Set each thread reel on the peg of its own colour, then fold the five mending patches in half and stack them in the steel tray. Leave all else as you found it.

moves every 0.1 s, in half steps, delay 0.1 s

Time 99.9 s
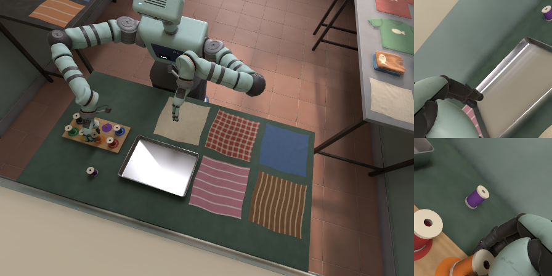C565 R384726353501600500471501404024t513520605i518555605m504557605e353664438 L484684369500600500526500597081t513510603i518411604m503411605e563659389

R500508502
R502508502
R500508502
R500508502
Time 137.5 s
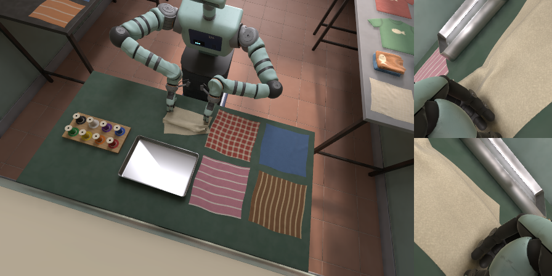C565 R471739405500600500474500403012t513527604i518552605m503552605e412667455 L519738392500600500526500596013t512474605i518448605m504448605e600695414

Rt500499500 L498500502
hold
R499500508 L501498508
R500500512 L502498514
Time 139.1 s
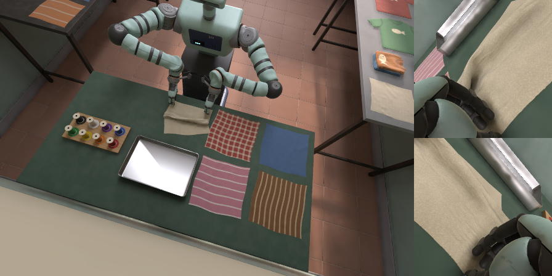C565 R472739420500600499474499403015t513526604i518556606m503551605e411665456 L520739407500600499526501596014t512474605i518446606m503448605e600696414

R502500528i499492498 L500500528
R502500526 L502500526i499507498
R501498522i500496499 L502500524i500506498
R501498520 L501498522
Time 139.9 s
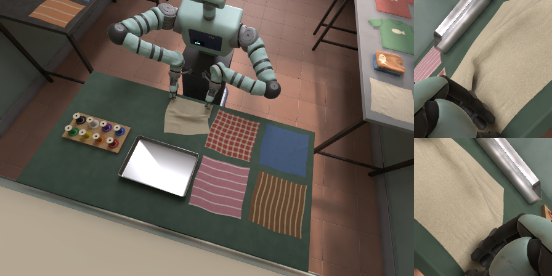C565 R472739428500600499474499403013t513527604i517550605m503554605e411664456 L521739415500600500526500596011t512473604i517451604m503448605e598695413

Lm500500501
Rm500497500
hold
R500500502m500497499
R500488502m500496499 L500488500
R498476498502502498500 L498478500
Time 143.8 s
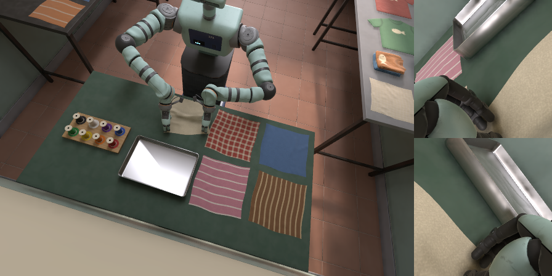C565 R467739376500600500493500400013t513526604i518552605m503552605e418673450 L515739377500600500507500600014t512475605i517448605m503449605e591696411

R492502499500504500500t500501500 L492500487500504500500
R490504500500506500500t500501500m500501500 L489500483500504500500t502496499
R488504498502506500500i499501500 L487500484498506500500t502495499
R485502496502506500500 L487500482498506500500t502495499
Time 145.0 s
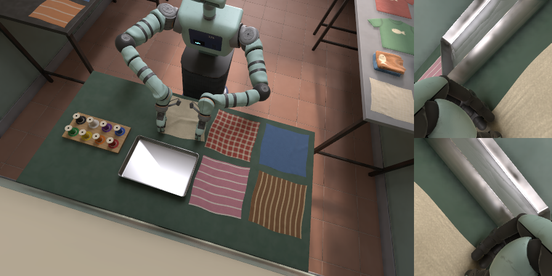C565 R461739374500600501479501402011t512528604i517551605m504551605e417673450 L508739364500600500521499598011t513472604i518448605m503448605e584697410

R486504498500506500500 L487500484498506500500t501500500
R486504498500506500500t500499500m500503501 L490500485498506500500t499503501
R488504500500506502500i500504501 L490500487i500496501
R490504500 L492500489500504500500m500498501
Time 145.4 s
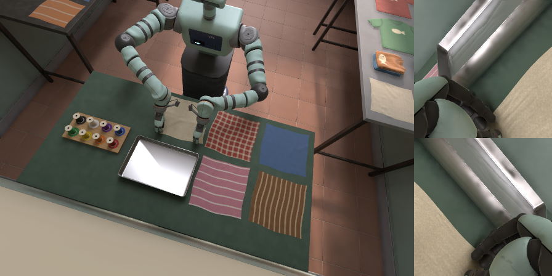C565 R459739373501600500475500403012t512527604i518551605m504552605e417673450 L506739360500600500525500597011t513473604i518450605m503448605e582697410

R492504499502502500500 L495502493i500496501m500499500
hold
Rm499502501 Lt501496499i500499500m500501500
Lt501495499i500501500m500501500
R496502503t500499501i501505501m499503501 L500502500i500500499m500499500
R496496503 L500496502t502495498
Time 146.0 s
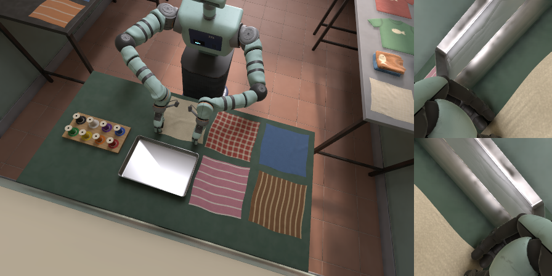C565 R458739373500600500474501403013t512527604i518552605m503552605e417673450 L505739359500600501526499596018t512477605i518446606m503448605e580697409

R498490502t500497500i500507500m500505500 L501488504t502496498i500499499m500497500
R501482506i500505500 L501482508i500498500
R503476510498502502500i499500500m501500500 L504476512t500504500i500497500m500497500
R504478512t500496500i500500499m500501500 L506476515498500500500t499506501i500497500m500497500
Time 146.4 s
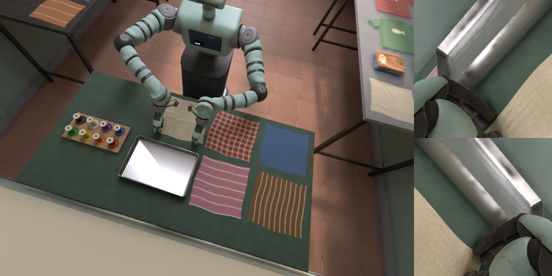C565 R457737373500600501474501404020t512524605i518558606m503557605e416671451 L505738359501600500526499596015t513473603i518446605m503445605e581696409

R504482514498500500500m500501500 L507480519t499506501i500497500m500497500
R505484517t501493500i500505500m500506500 L508484523498498500500t500507501i500494501m500494500
R508484525498498500500t501498500i500502501m500502500 L508484529498498500500t500503500i500497500m500497500
R513486534t500494500i500506501m500506500 L510486539498498500500t500507500i500493500m500493500
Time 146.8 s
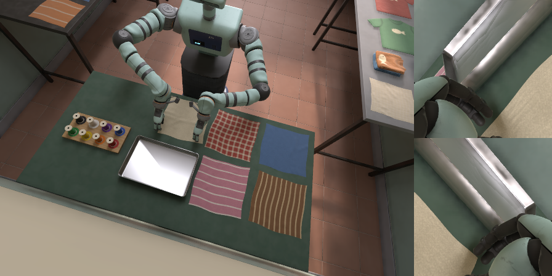C565 R458734376500600499473499404026t512520605i518559605m503559606e415668452 L506733363500600499526501597026t513480604i518441605m503441605e584695409

R515488542498498500500t500498500i500501500m500502500 L513486545498498500500t500502500i500499500m500499500
R515490544t500493500i500506500m500507500 L513490547498498500500t500507500i500494500m500494500
R515494544498498500500t500499500i500501500m500501500 L513494547498498500500t500502500i500498500m500498500
R515500544498498500500t500494500i500506500m500505500 L513500547498498500500t500507500i500493500m500493500
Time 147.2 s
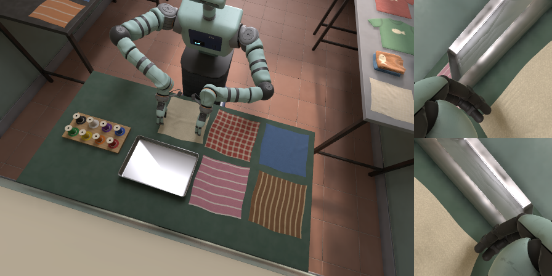C565 R461731384499600497475497403036t513515605i518563606m503564606e413665455 L509731372500600496524504597036t513485604i518436605m503436605e589694410

R515506544498498500500t500499500i500501500m500501500 L515506546498498500500t500502500i500498500m500499500
R512510541t500494500i500506500m500506500 L513508543500498500500t500507500i500494500m500494500
R509510535500498502500t500498500i500501500m500501500 L512510537500498500500t500502500i500499500m500498500
R508510525t500493500i500506500m500506500 L508512529t500507500i500494500m500493500
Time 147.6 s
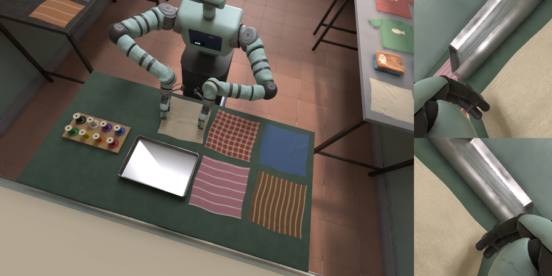C565 R465733393499600495476495403044t512511605i518568606m503568606e411664456 L512732382499600495523505597046t512490604i518431605m503431605e593694411

R507512517500498500500t500497500i500502500m500502500 L505512519t500502500i500498500m500498500
R504514512t500493500i500507500m500507500 L504512512t500507500i500493500m500494500
R501512508t500497500i500503500m500504500 L501512508t500502500i500498500m500498500
R501512506t500492499i500508499m500508499 L501512506t500507500i500493500m500493500
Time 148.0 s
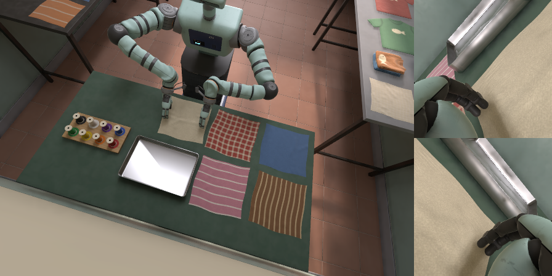C565 R466736397498600495477495403054t512506605i518573606m503573606e411666456 L513736386499600495522506597057t512495605i518426606m503426605e594696412

R501512504t500492499i500508499m500508499 L501512506t500507500i500493500m500493500
Rt500493500 L501506504
R500500502
Lt501502500
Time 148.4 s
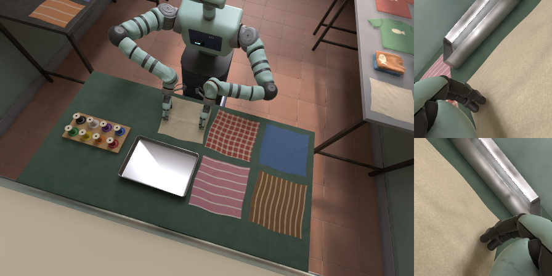C565 R466739398498600495477495403072t512497604i518582605m503582605e411667456 L514738387499600495522505597072t512503605i518417606m503418605e595698413

Rt501499500
L500498502t501502500
R500502502t501498499 L500502502
R500506502 L500504502
Lt500501499
Rt501498500
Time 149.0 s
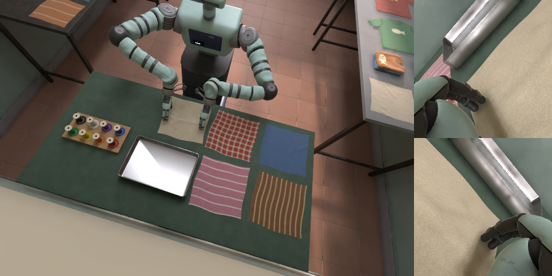C565 R466739398499600495477495403074t512496604i518583605m503583605e411667456 L514739386499600495522505597075t513504605i518417605m503417605e594698413

R500502502t502497500
hold
hold
hold
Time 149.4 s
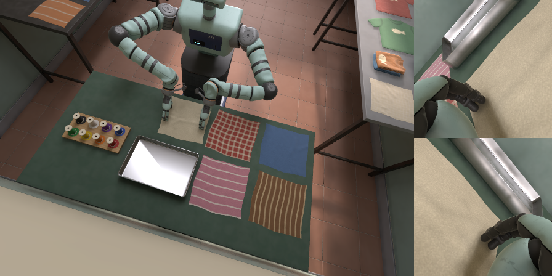C565 R466739397499600496477496403074t512496605i518583605m503583605e411667456 L513739386499600495522505597075t512505604i518417606m503417605e594698413

hold
Rt502499500i500499500m500499500 Lt500498501i499502500m500501500
Rt501504501i500496501m500497501 Lt500494501
Rt501511501i499492501m500495500 Lt500496501i500501500m500502500
Rt501523501i499485501m500492500 Lt500493501i500503500
Rt502536497i499478499m500488499 Lt501479501i500512501m500506500
R498502498 Lt502466498i499521500m500511499
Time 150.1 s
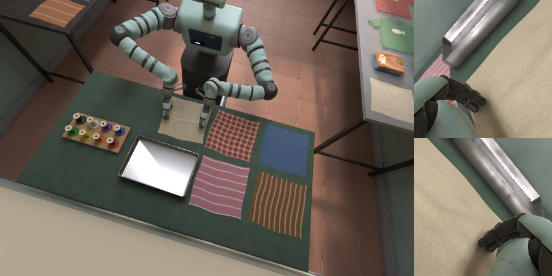C565 R466739398499600496477496403059t511502605i517570606m503576605e411667456 L514739387499600495522505597070t512503605i518421606m503419605e594698413

Rt502493498i501513499m500506500 Lt500496501i500501500m500501500
Rt501475499 L499504496t500505499i500490499m500496500
Rt501469498 Lt500511498
Rt501472497 Lt501510498
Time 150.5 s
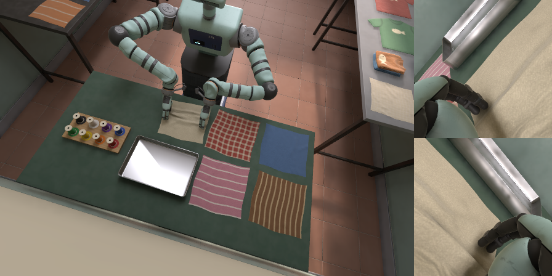C565 R466739397499600495477495403051t513513605i518576606m503578605e411667456 L513738386499600496522505597060t512496605i517424606m503422605e594698413

Rt501474496
Rt501479495 L501500506t501508499
Rt500497499i500498500m500498500 Lt500504500i500502500m500502500
Rt499513503i500494501m500497501
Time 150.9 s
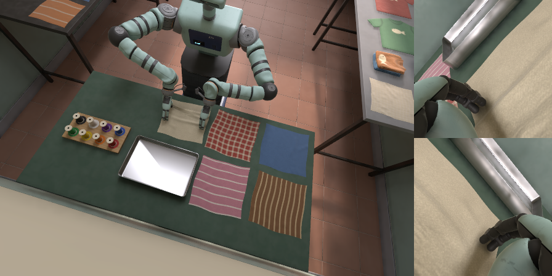C565 R466739398499600496477495403078t514488602i518579605m503579605e411668456 L513739386499600495522505597066t513499604i517421605m503421605e594698413

R500500502t499510502i500499500m500498500 L501502504
Rt499513503i500496500m500498500
R500504500t500525502i499489500m500494500 L500504502
Rt500513502i500496500m500497500
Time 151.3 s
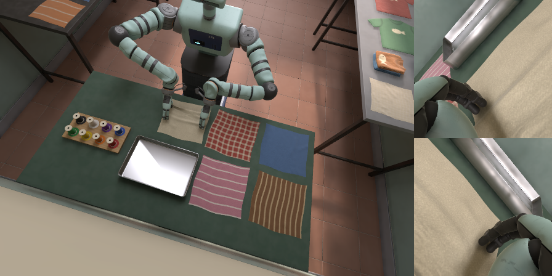C565 R466739398499600496477496403069t513493604i518574605m503576605e411668456 L513739387499600495522505597062t513498605i517423605m503423605e594698413

Rt501524501i500492499m500494499 Lt500501500i500502500m500502500
Rt501508501i500497500m500498500 L500506500t500495500i500504500
Rt501508500i500507500m500503500 Lt500499500i500501500
Rt501508500 Lt501491500i500505500m500503500
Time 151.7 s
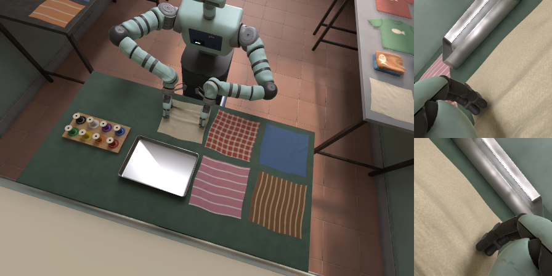C565 R466739398499600496477496403059t512497604i518566605m503571605e411668456 L513739387499600495522505597060t512497605i517425605m503424605e594698413

R497504496t500504501i500498500m500499500 L502504500t500498500i500501500
Rt501511501i500488499m500495500 Lt501493500i500504500
Rt500508501i500499500m500499500 Lt500498500i501499500
Rt501526500i500493499m500494499
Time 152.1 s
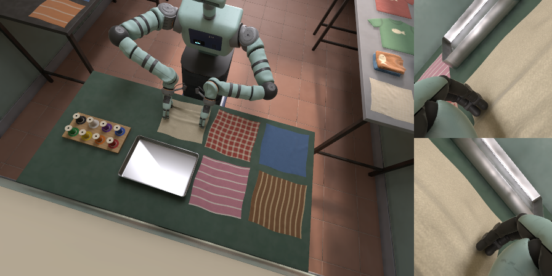C565 R466739398499600496477496403059t512496604i518565605m503571605e411668456 L514739387499600496522504597056t513496604i517428605m503427605e594698413

Rt500504501i500499500m500499500 Lt500496500i500501500m500502500
Rt501516501i500490499m500496500 Lt500495500i500503500
R497504496t501505501i500499500m500500501 Lt501484500i500510500m500505500
Rt501518501i500493499m500496500 Lt500495500i500502500m500501500
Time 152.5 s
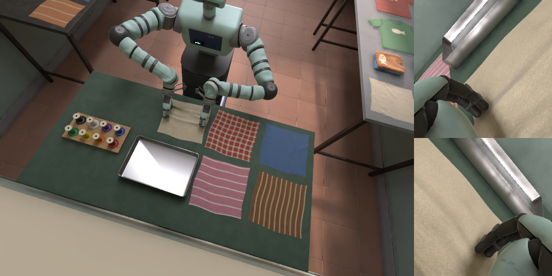C565 R466739398499600496477496403053t512498604i518560605m503568605e411668456 L514739387499600496522505597055t513496604i518430605m503428605e594698413

Rt501504500i500500501m500499500 Lt501485499i500506499m500504499
Rt501516501i500493499m500496499 Lt501475497i499511498m500507499
Rt501505501i500499500m500499500 Lt501473496i499513498m500508499
Rt501515501i500493499m500495500 Lt501480497i500508499m500507499
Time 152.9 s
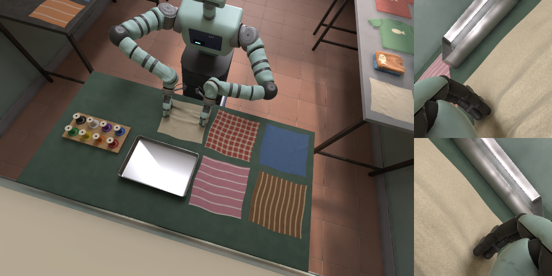C565 R466739398499600496477496403049t512499604i518556605m503565605e411668456 L514739387499600496522505597034t513484604i517441604m503435604e594698413

Rt501526499i500490497m500493499 Lt501492499m500505500
R498502498t503540495i499482493m500489497 Lt500502501i500498501m500501501
Rt503543492i499483492m501490496 Lt499510502i500492501m500496501
Rt501501500i500521504m500510502 L498500500t499515502i500488501m500493501
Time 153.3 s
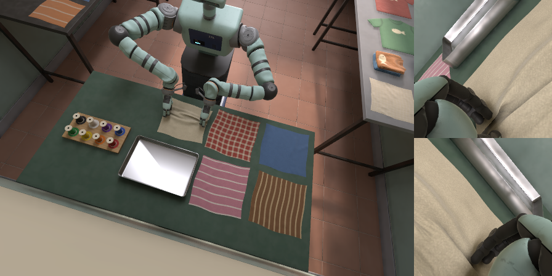C565 R466739398499600496477496403016t513520604i517541600m503556603e411667456 L514739387499600495522505597019t514473602i517444604m503440605e595698413

Rt499482502i501529507m500513503 Lt499516502
R500498502500500500500t499479502i501527505 L501496504t499517502
Rt499479501i501510500 L503498504t500518502
R501500506t500481500i500502499 Lt500516501
